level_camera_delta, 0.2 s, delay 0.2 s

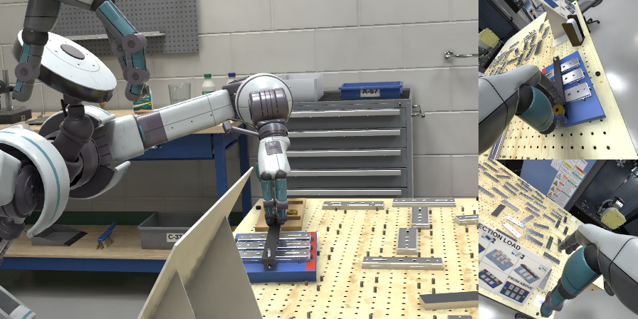R -191 78 903, 0 100 0, 98 0 -22, 119, tips 21 -14 152, 30 130 154, 6 130 155. L 50 449 1657, 2 100 0, -11 0 99, 19, tips 21 -39 153, 33 -78 154, 9 -79 155. Camera 521, -1 19 98, 100 6 0

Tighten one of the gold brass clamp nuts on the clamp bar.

R500500500500500500500t500500500i500500500m500500500 L500500500501576501485t502480493i499510496m500512495
